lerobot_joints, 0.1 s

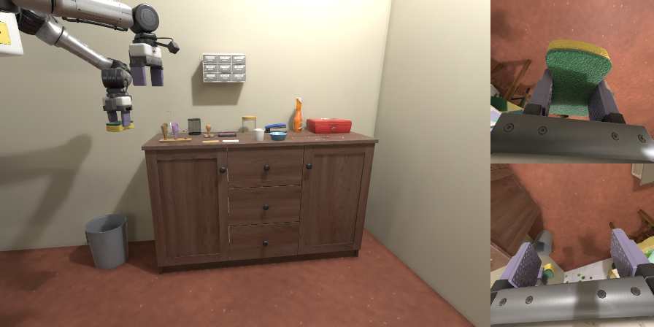R joints 80 -2 -87 51 -100 87 -127, 627 54 1095, 0 0 -100, 0 -100 0, 94. L joints 39 50 -69 118 53 -87 151, 383 226 943, 0 0 -100, 100 -4 0, 46. Torso joints 572. Base. Camera 1065 -717 1067, -17 95 -27, 99 17 0
{"right_j1.pos": 80.5, "right_j2.pos": -2.3, "right_j3.pos": -86.6, "right_j4.pos": 51.1, "right_j5.pos": -99.8, "right_j6.pos": 87.0, "right_j7.pos": -126.7, "right_grip.pos": 100, "left_j1.pos": 38.9, "left_j2.pos": 50.1, "left_j3.pos": -68.9, "left_j4.pos": 118.3, "left_j5.pos": 53.2, "left_j6.pos": -87.0, "left_j7.pos": 150.7, "left_grip.pos": 49, "t1.pos": 571.8, "forward.pos": 0.0, "left.pos": 0.0, "turn_left.pos": 0.0}

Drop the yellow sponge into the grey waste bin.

{"right_j1.pos": 80.8, "right_j2.pos": -2.3, "right_j3.pos": -86.2, "right_j4.pos": 51.1, "right_j5.pos": -99.8, "right_j6.pos": 87.4, "right_j7.pos": -126.7, "right_grip.pos": 100, "left_j1.pos": 39.1, "left_j2.pos": 50.2, "left_j3.pos": -68.5, "left_j4.pos": 118.8, "left_j5.pos": 53.6, "left_j6.pos": -87.5, "left_j7.pos": 150.8, "left_grip.pos": 46, "t1.pos": 552.8, "forward.pos": 0.1, "left.pos": 0.0, "turn_left.pos": 0.0}
